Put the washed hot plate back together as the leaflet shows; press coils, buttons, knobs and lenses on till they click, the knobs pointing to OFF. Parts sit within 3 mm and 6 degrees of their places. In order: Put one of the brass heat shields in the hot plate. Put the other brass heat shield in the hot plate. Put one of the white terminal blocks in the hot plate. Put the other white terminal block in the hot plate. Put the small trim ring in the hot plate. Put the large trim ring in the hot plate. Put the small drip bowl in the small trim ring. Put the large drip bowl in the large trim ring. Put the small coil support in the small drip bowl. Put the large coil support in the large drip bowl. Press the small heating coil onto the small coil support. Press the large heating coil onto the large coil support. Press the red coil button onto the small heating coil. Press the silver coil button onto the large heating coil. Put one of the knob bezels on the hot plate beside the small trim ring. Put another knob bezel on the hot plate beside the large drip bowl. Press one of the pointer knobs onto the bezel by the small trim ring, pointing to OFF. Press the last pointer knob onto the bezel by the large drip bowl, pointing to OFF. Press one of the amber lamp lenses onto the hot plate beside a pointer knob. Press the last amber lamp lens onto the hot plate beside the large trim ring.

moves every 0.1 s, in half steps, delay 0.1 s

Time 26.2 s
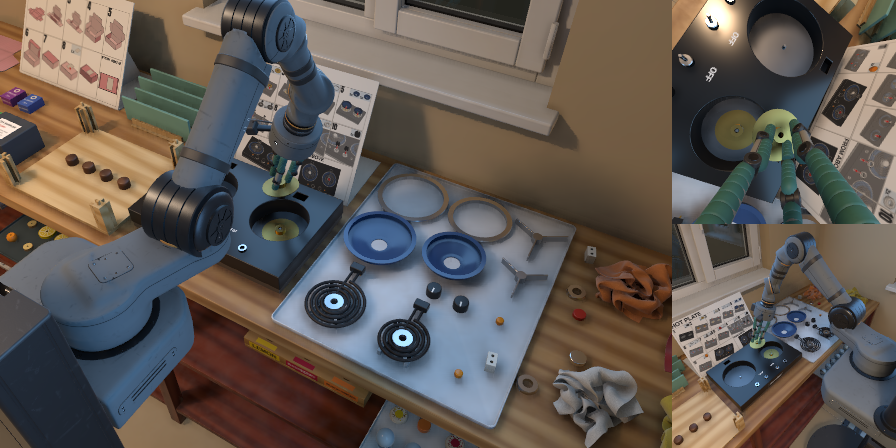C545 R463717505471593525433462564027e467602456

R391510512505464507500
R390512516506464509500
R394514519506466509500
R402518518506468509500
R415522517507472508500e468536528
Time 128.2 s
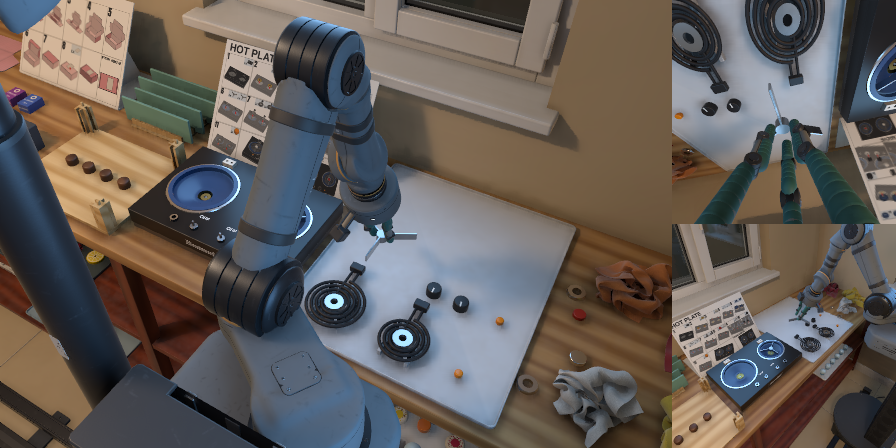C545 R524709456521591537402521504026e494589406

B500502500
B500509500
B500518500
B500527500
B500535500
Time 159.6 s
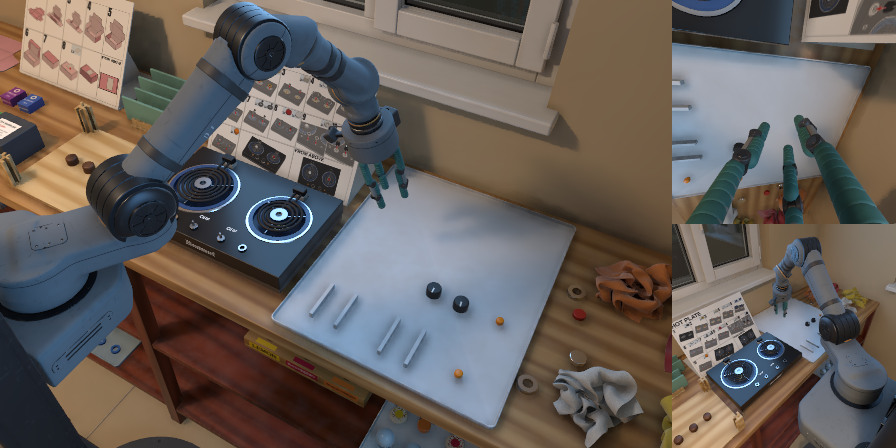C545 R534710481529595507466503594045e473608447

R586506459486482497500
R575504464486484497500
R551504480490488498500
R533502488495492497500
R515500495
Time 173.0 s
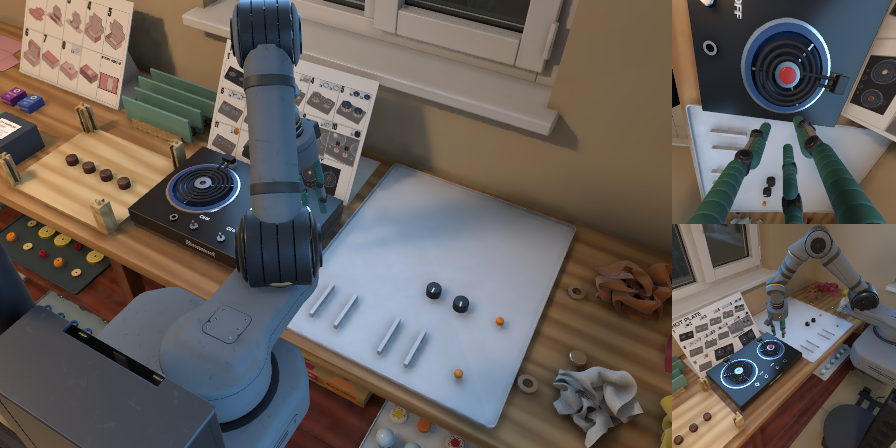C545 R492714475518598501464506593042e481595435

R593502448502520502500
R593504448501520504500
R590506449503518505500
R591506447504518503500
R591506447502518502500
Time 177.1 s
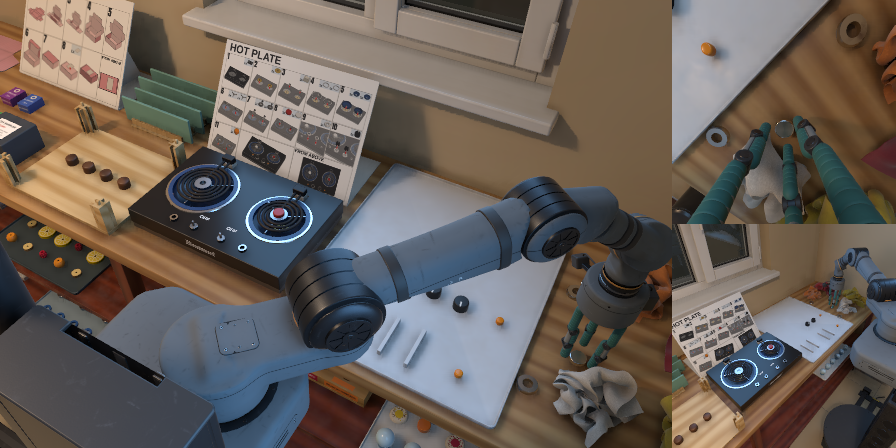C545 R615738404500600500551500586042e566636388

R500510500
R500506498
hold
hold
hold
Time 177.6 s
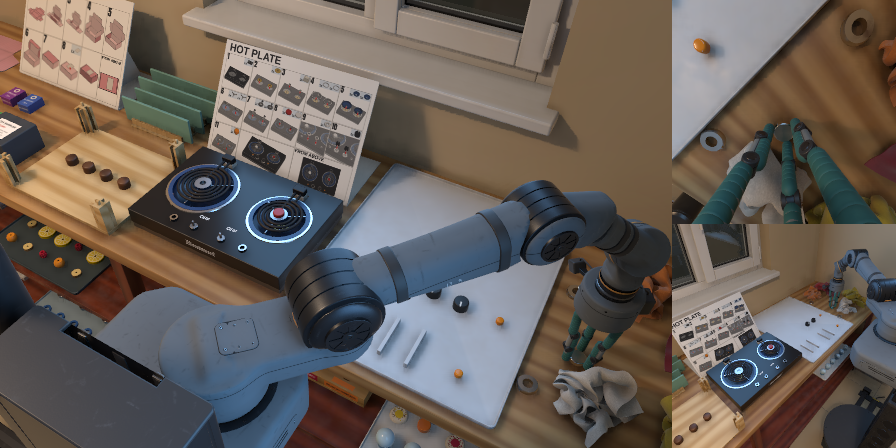C545 R615741404501600500550499587030e566637388

hold
hold
hold
R488488510
R473474523
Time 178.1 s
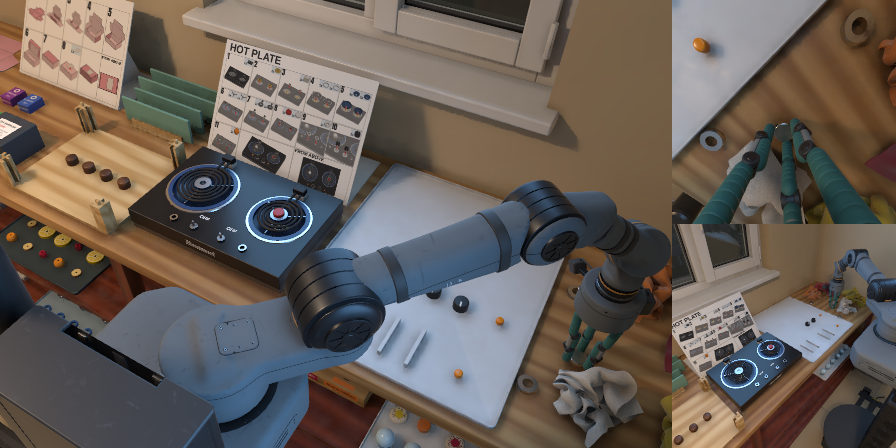C545 R614741403500600500550500587029e565635388

R450468543
R429470557
R419472565498500502500
R417476564
R415478564e457458540
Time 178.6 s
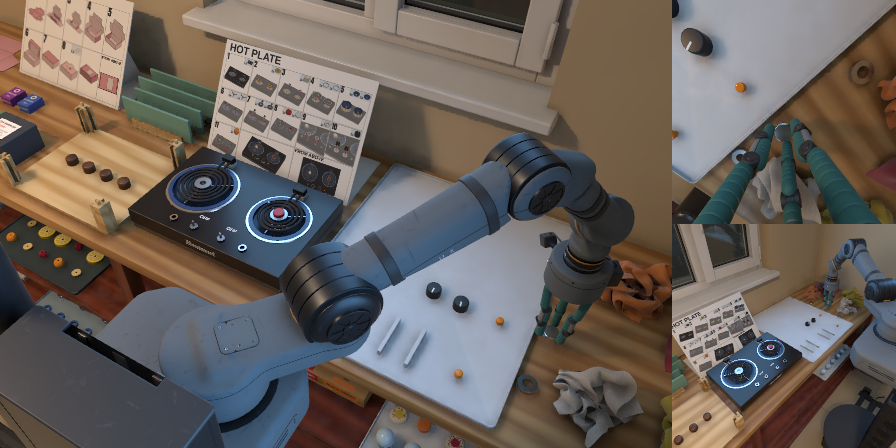C545 R598733417501600500550499587029e555619399

R414480562e455462540
R414480562
R413482564
R411482563
R414484560
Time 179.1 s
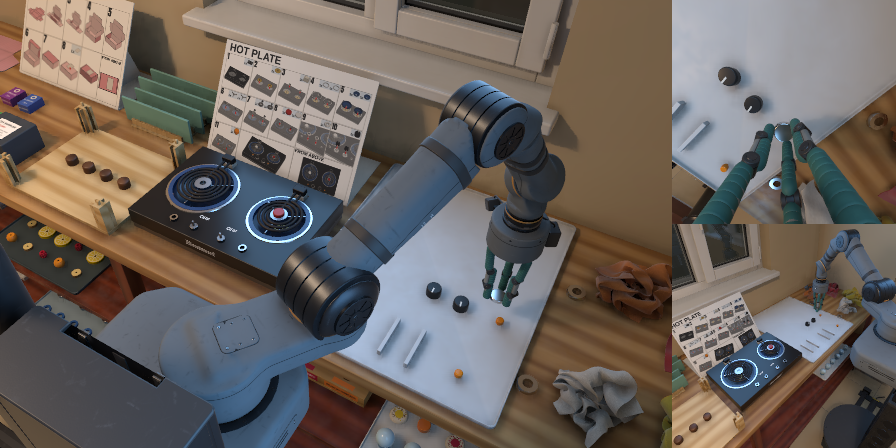C545 R577728433501600500550499587029e544611409

R412484557
R410484559500500502500
R408486559
R411486557
R411486557
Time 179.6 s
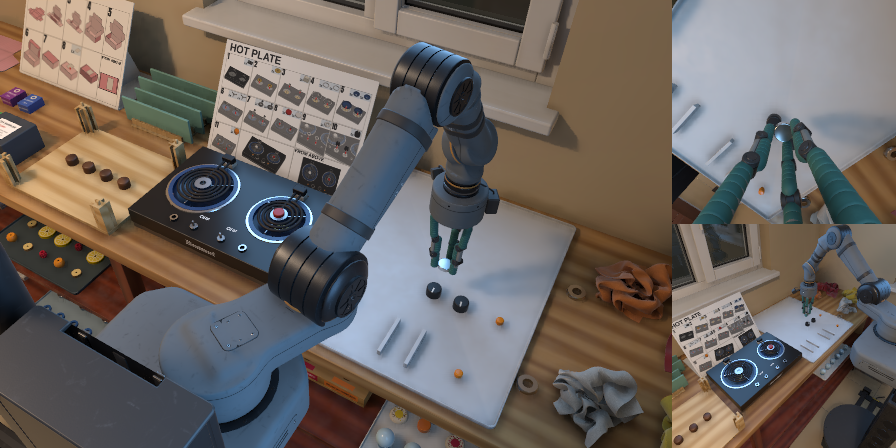C545 R551723451501600500550500587029e525603422

R409486557
R407488556
R407488554
R407488552500500502500
R407488552
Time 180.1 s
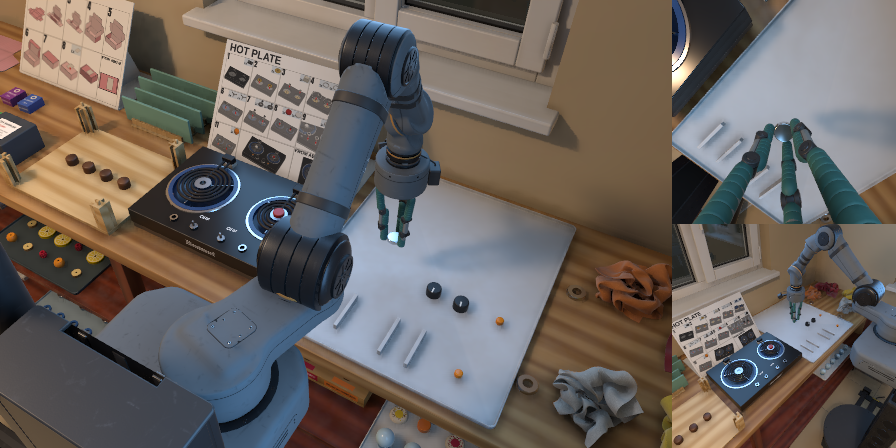C545 R526719466501600500550500587029e508600432

R405490552
R404490551
R404490549
R404490549
R404492549
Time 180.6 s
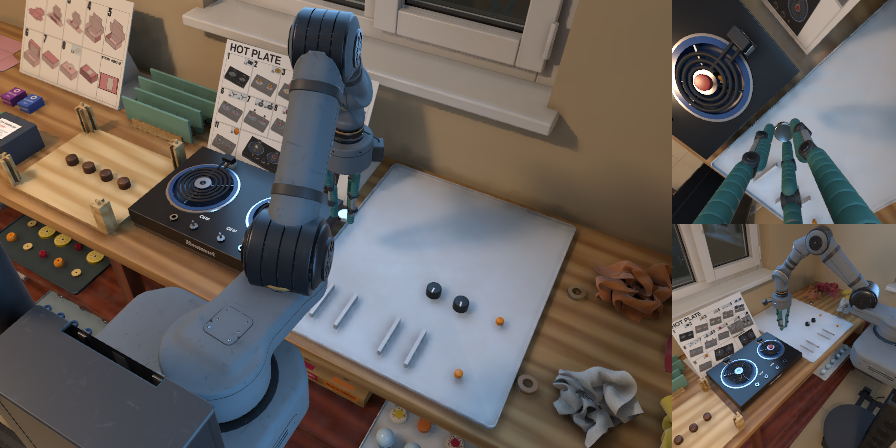C545 R500716480500600500550500586029e490601441

R404492548
R402494547
R403494545
R401494543
R401494543
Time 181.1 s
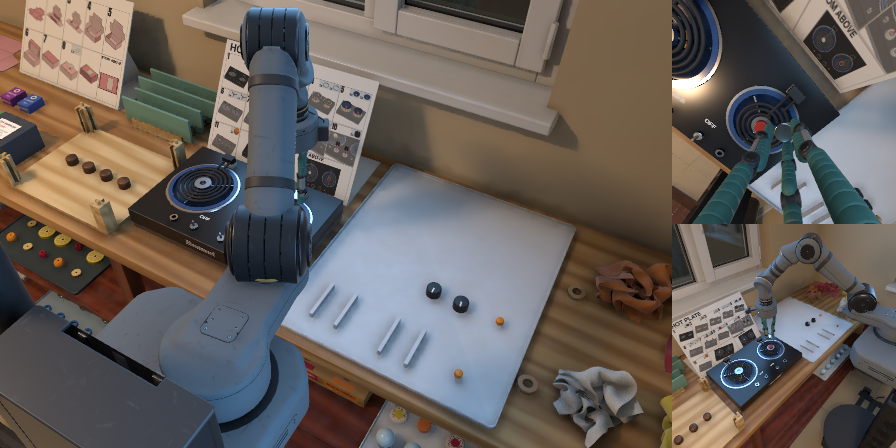C545 R474714493500600499550500586029e472605448

R401496543
R401498543
R402502541
R400504540
R400506538
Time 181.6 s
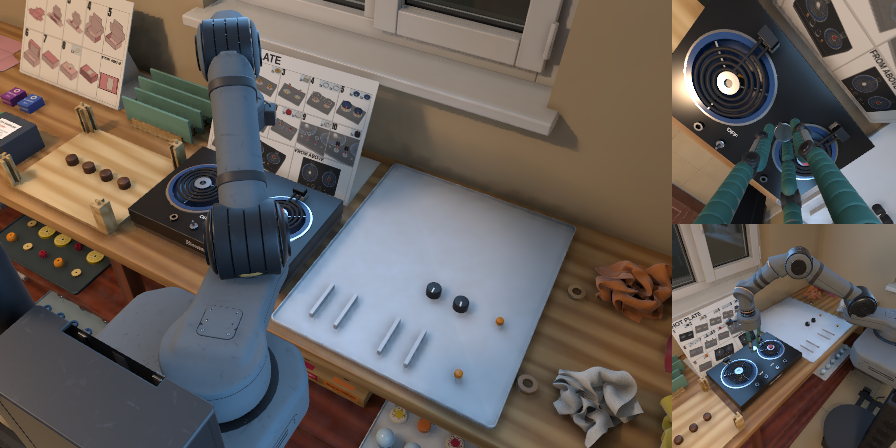C545 R447714505500600499550501586029e453614455

R402510537
R420514530
R442516523
R466516515502502502500
R482514508
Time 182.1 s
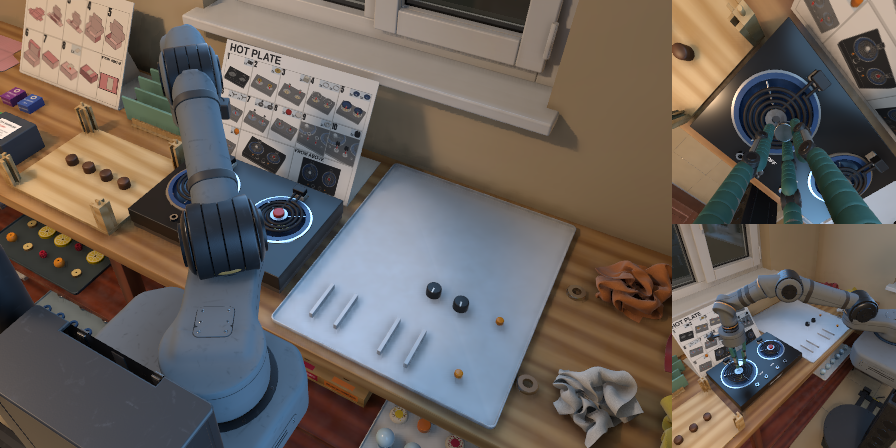C545 R426717513500600500550500586029e440627459

R491510504
R495508503
hold
hold
hold
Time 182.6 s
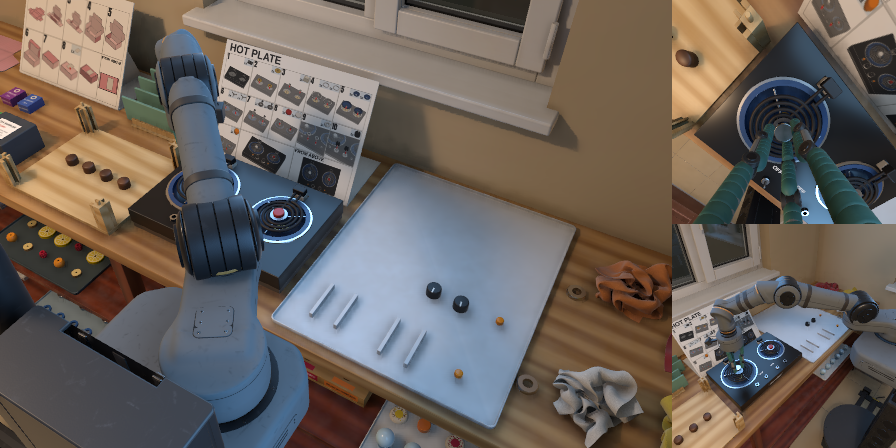C545 R424720514499600500551500586029e439629459

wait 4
R500502500
R500504498
R501506496
R501506496
R500506498
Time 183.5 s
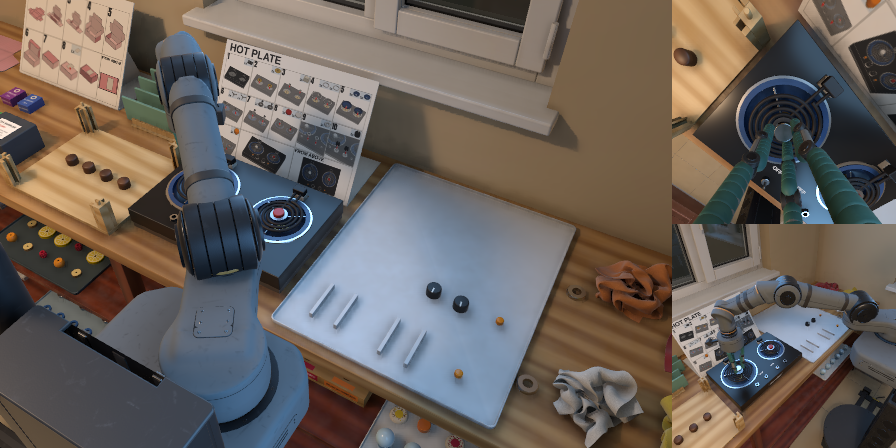C545 R424721513500600500551500586029e439629459

R498508500
R498510500
R500510500
R500510500
R500510500
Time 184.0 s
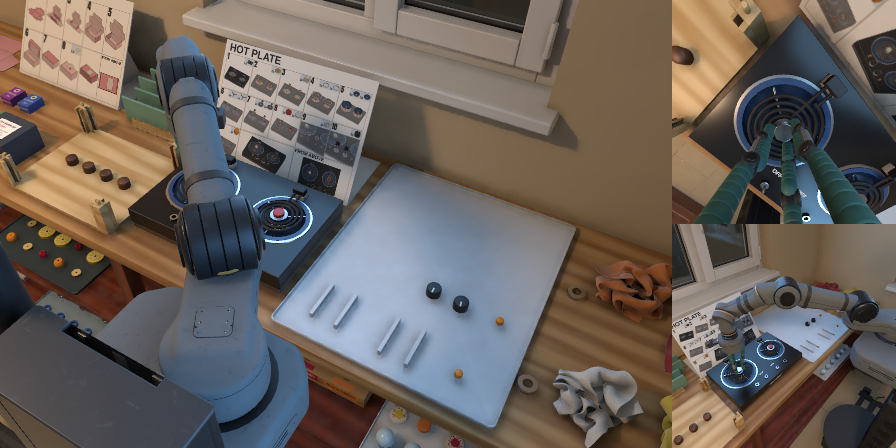C545 R424723513500600500551500586029e439630459

R500510500
hold
R500502502
R500502500
hold
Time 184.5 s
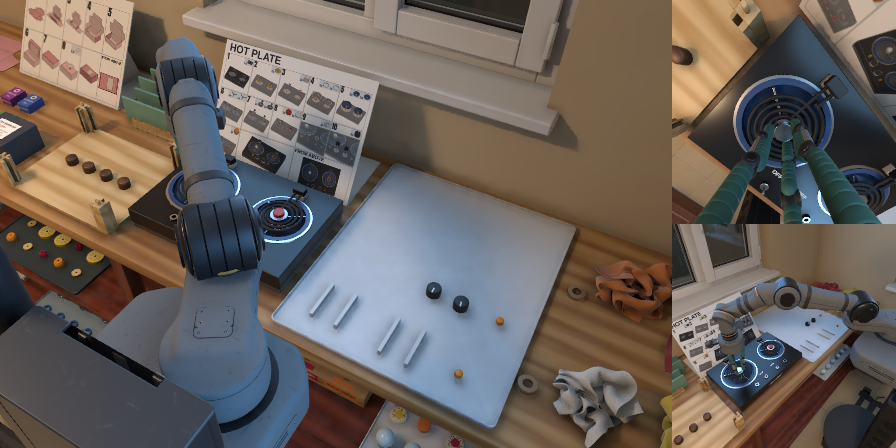C545 R424723513500600500551500586029e439630459

hold
hold
hold
R500502500500500500515
R500502500498500500512
hold
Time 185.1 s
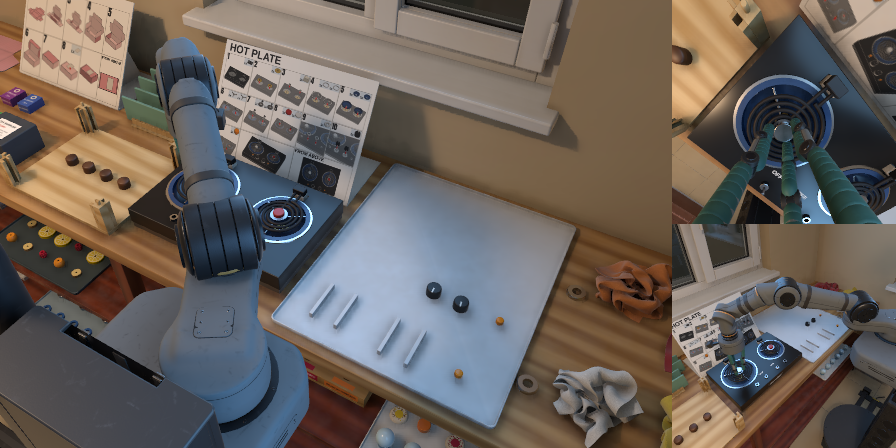C545 R424723513500600500551500586037e439630460

hold
hold
hold
R507482497500498500520
R518464493500496498500
R548462484501492494500
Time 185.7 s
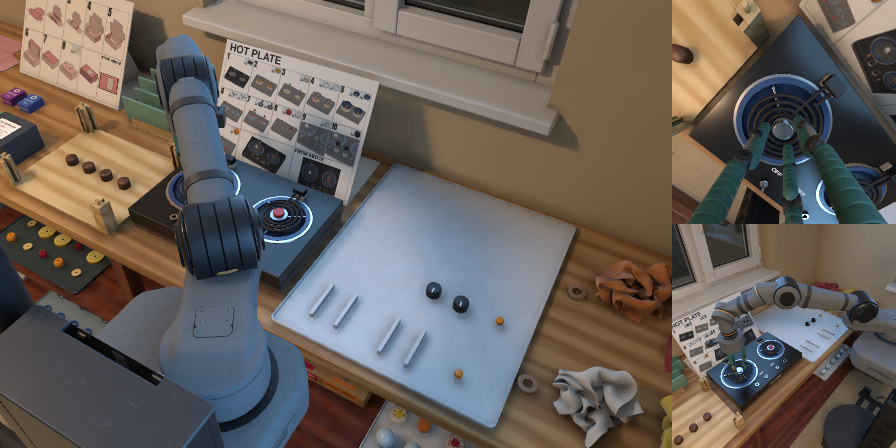C545 R426720513501600500550500587049e440627459

R579472474500486492500
R599482467498484491500
R603490466498486489500
R603494464498486489500
R603496464498484489500
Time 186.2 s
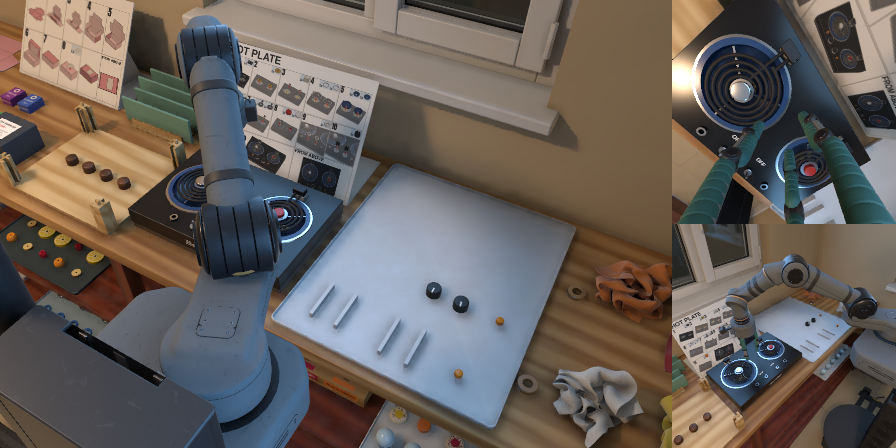C545 R448715505508600500539497592061e450615455

R603500464496484489500
R603502464496486489500
R603502466496486489500
R603504466496486489500
R603504466496486489500
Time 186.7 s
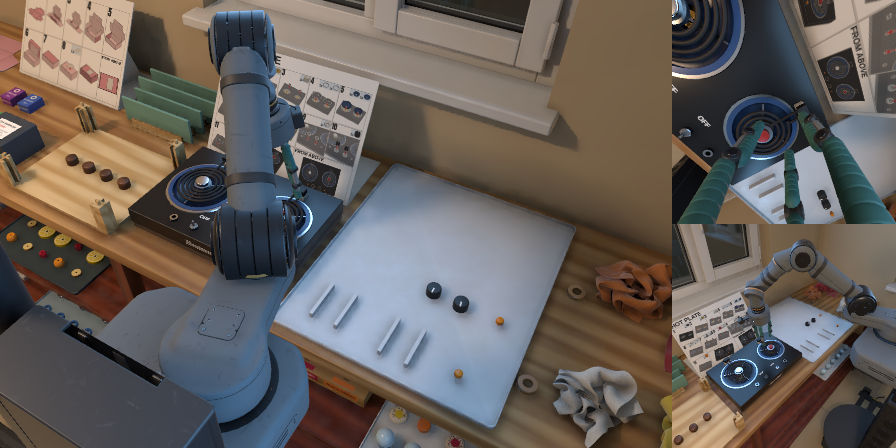C545 R479715494518598500523496597061e468605449

R603504466496486489500
R603506464497484487500
R605506465497484487500
R603506466496486489500
R603508466494486489500
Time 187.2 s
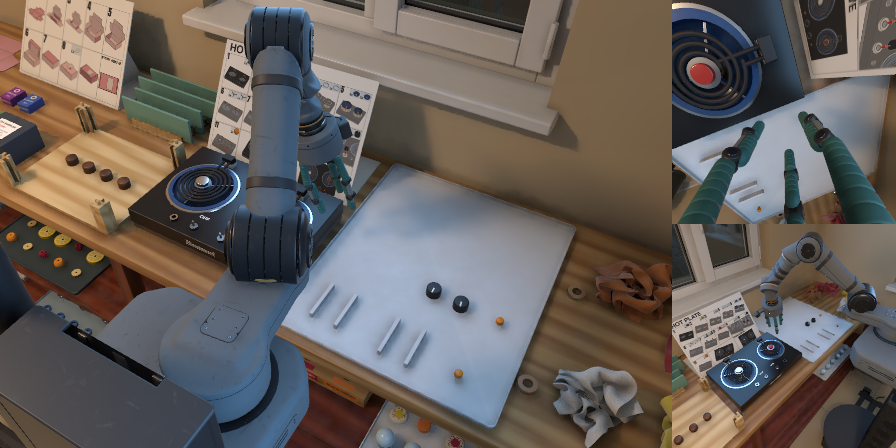C545 R504717486527596500510497599061e479603445

R603508464494486489500
R603508464494486489500
R603508466496486489500
R603510466496486489500
R603508468494486489500
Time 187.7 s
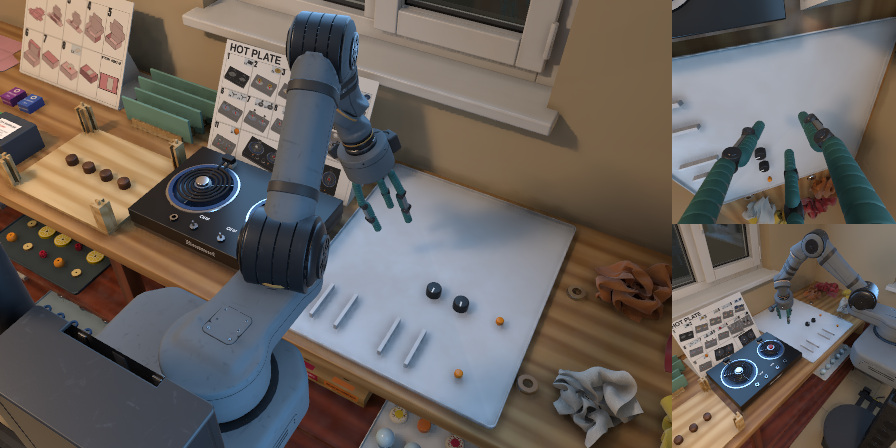C545 R535720475537593500494502600061e497604441

R603508466494486489500
R603510466494486489500
R603510464494488489500
R603510466494488489500
R603510466492486488500
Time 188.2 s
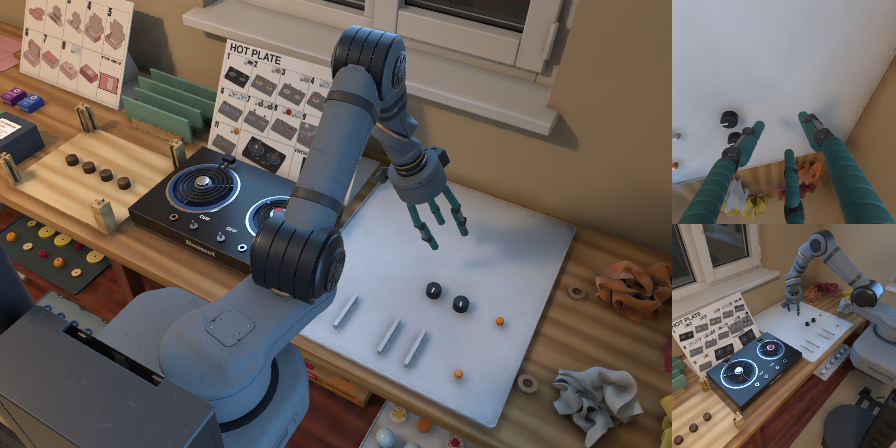C545 R563722465546589500482509598061e514608436

R603510468492486488500
R603512468494486489500
R603512468494486489500
R605512467492488488500
R605514467492488488500
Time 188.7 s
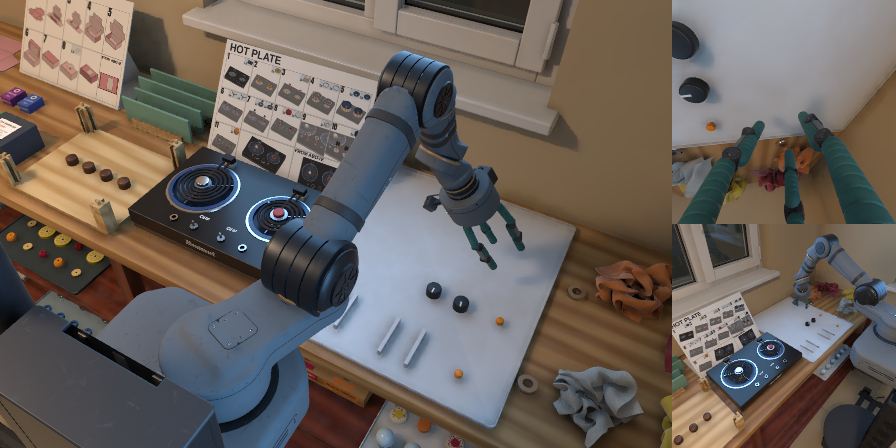C545 R591726456554584500471519594061e530615430

R603514468492488488500
R601516468492488488500
R598516469492488488500
R581516476494490491500
R561512484496492491500
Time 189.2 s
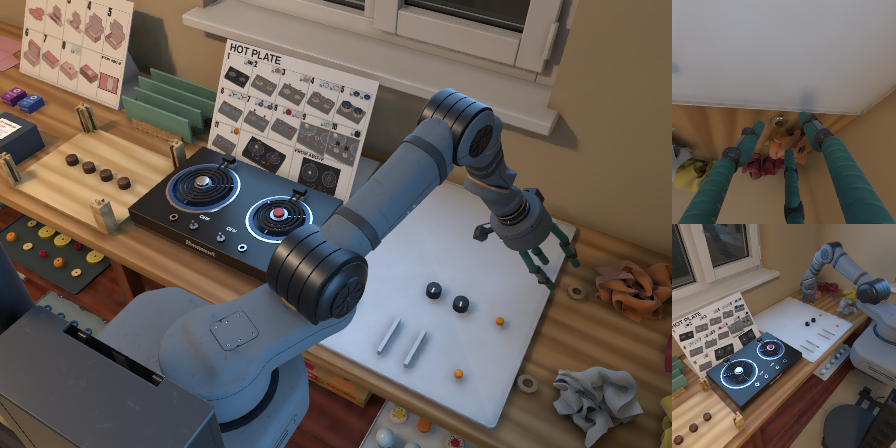C545 R617731447561579499464529588061e543627422

R536508493497494493500
R523508497499496496500
R513508499
R508504500
hold
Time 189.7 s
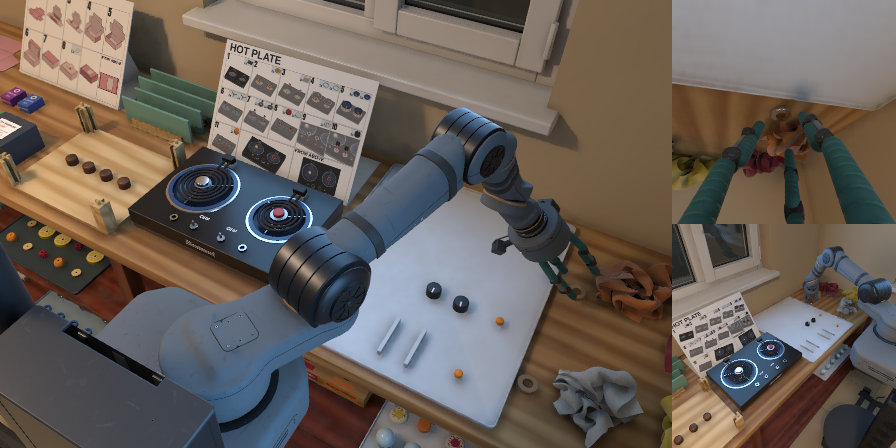C545 R623733445564577500462532587061e546631421

R500502500
hold
hold
hold
R504506499
R511514498
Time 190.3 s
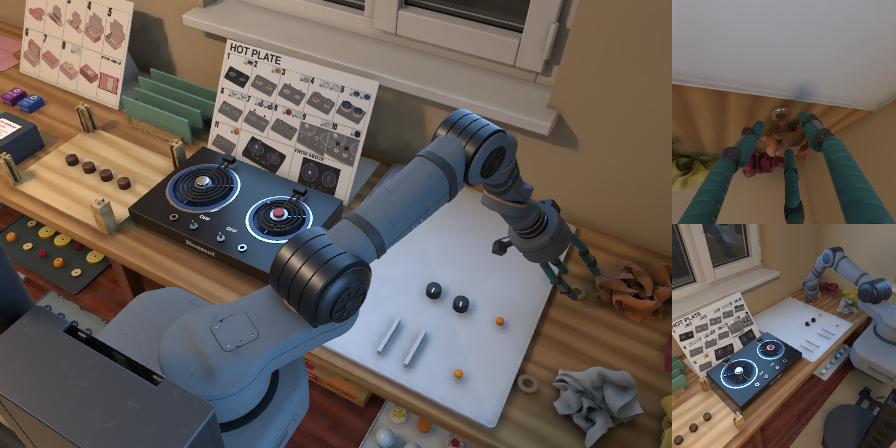C545 R623733445564577500462532587061e547631421

R515518499498500498500
R514518501
R516520501
R516520499500500500476
R512514500
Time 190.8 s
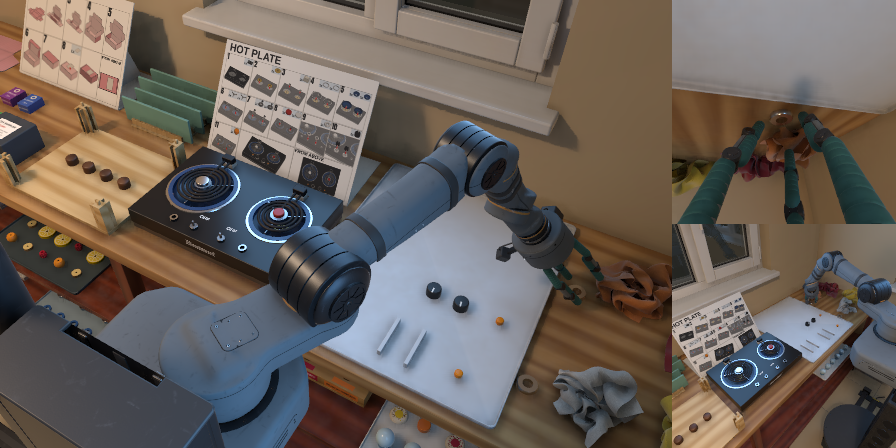C545 R626738445565576500462533586061e548637421

R506506501
R504506501
R502504498
hold
hold
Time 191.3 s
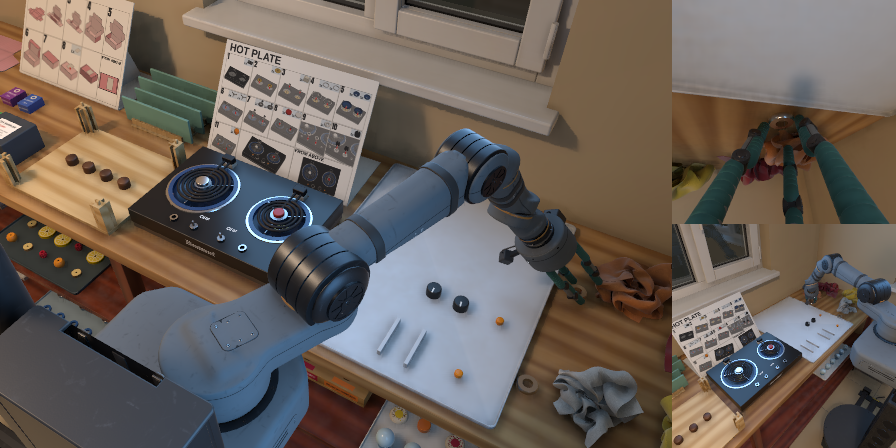C545 R628740445565576500462533587046e549640421

hold
hold
hold
R502506498500500500490
hold
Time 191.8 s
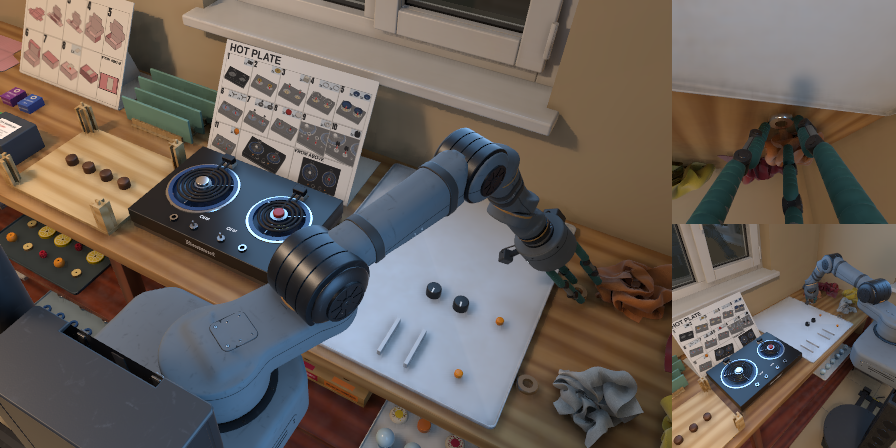C545 R628739445565576500462533587044e549640421

R500502498
R498488498
R490474500
R462464506502500500504
R500500500500500500500
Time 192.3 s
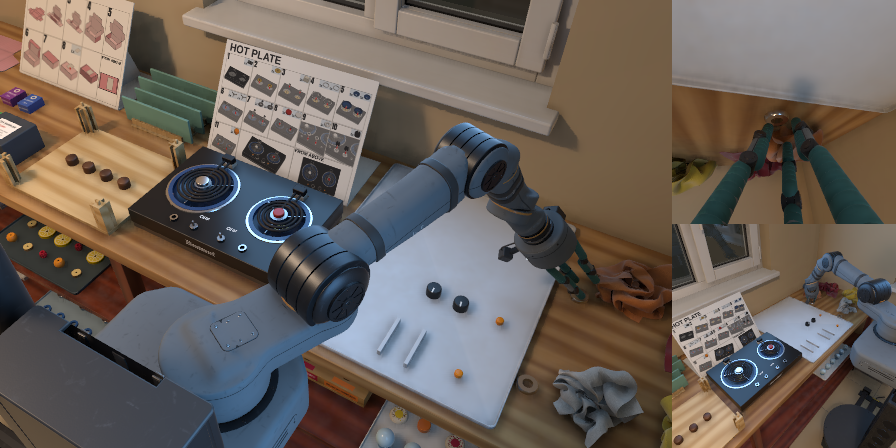C545 R626736445565576499462533587034e547632421

hold
hold
hold
hold
hold
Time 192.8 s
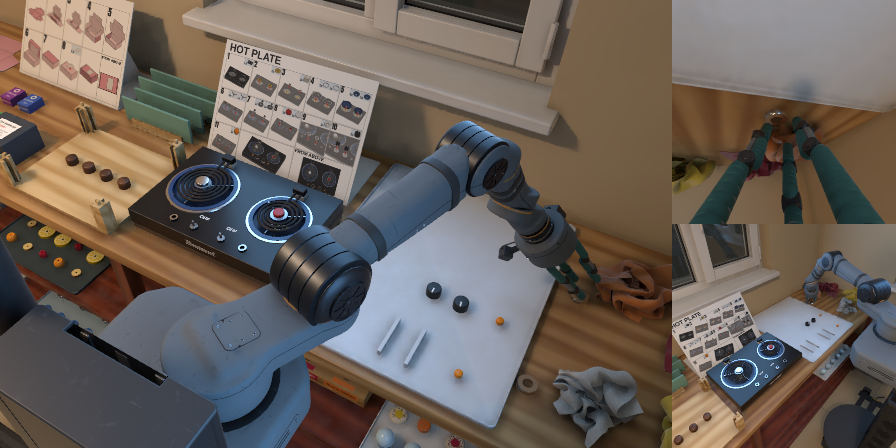C545 R627737445565576499462533586038e548636421

hold
hold
hold
hold
R498498500500502500516
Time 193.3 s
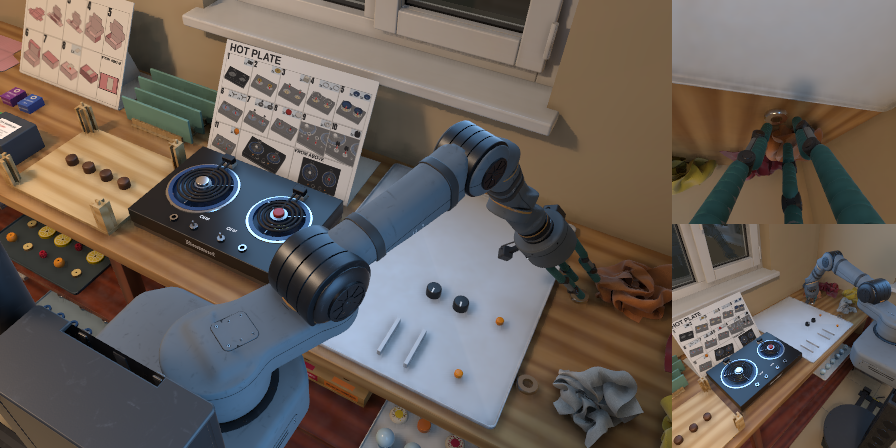C545 R627737445565576499462533586038e548636421

R491486504505506505500
R477470512510512510500
R459462518515518515500
R443464527516522520500
R437470530516524522500
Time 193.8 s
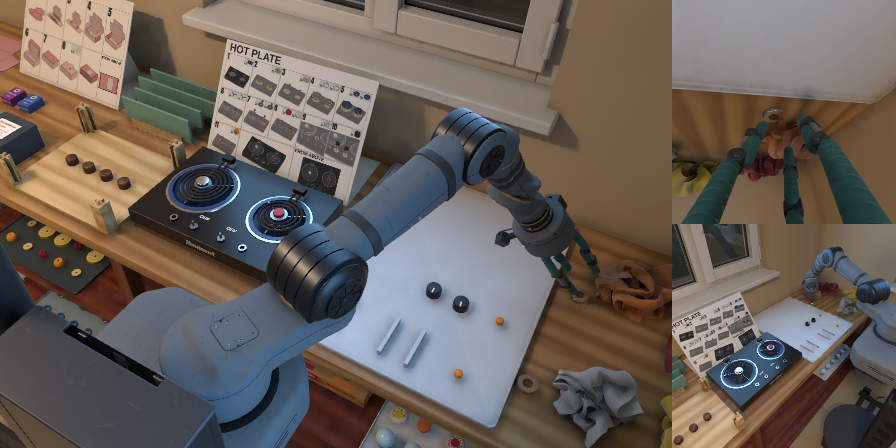C545 R621730448558581500469522593054e544627422

R434474533516526522500
R432476531514526521500
R430478532514526521500
R430480534512526521500
R430482532510526522500
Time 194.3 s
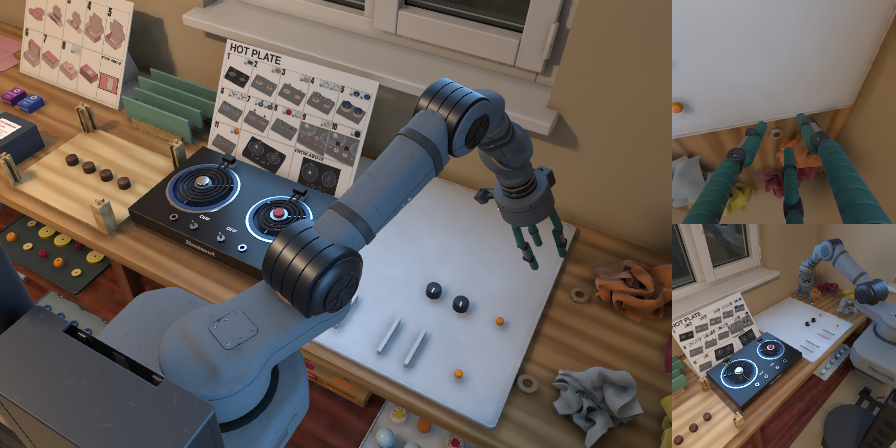C545 R603723456542591500491505599054e538619425

R430480534510528522500
R430482534510528522500
R430482534510528520500
R430482534508528522500
R432484533506528522500
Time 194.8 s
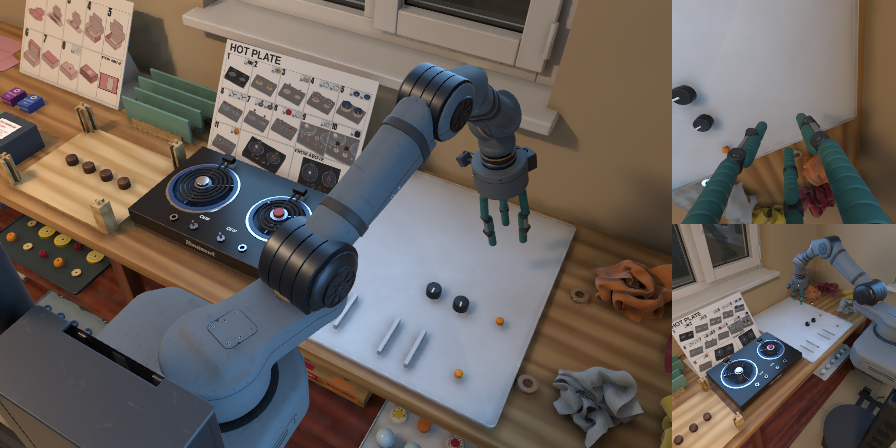C545 R585718465524597500517496598054e532616428

R432484531506528522500
R432484533504528521500
R436484532502528519500
R443488527503524517500
R457492520501520513500
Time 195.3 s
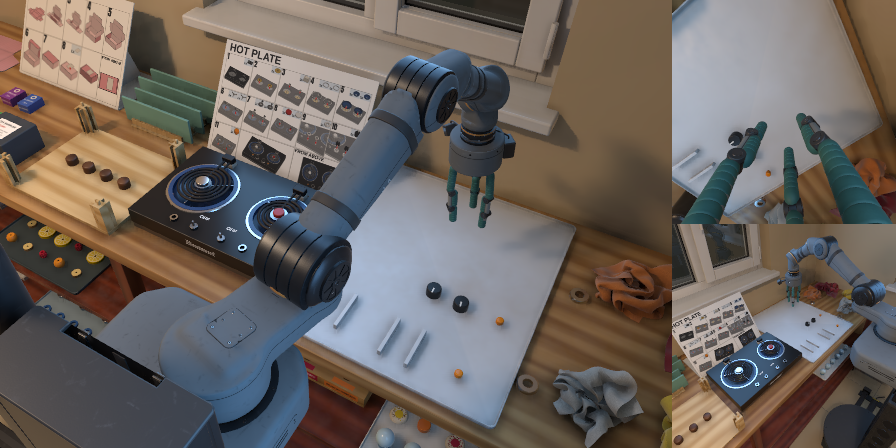C545 R567713474506600500543498590054e527616433

R473494511500512508500
R484496507501506506500
R493500503
hold
R500500500
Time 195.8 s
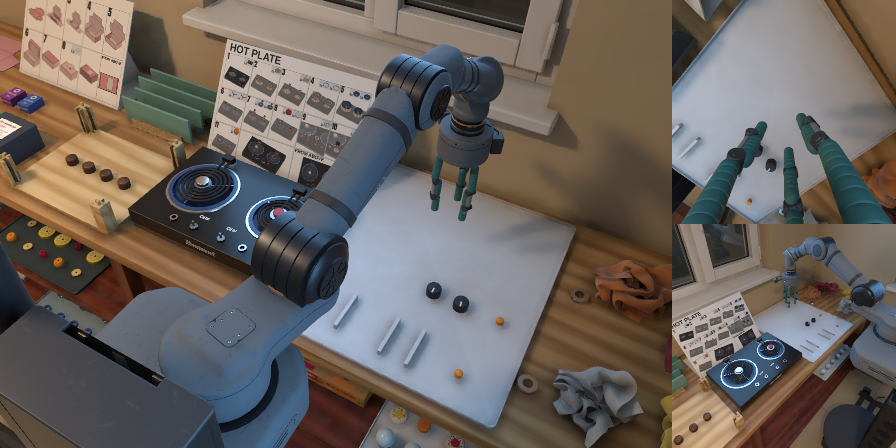C545 R561712477500600500550500587054e527616434

hold
hold
B500494500
B500483500
B500471500
B499460500
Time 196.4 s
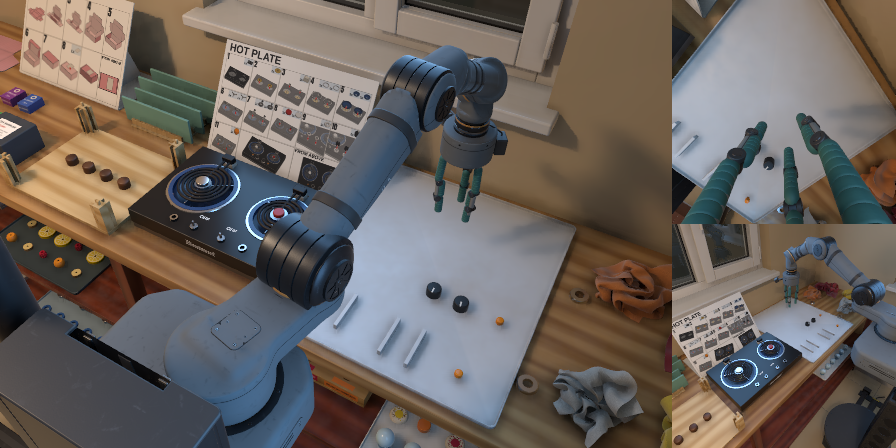C545 R566712474501600500550500587054e532616430

B499450500
B500443500
B500438500
B500436500
B500436500
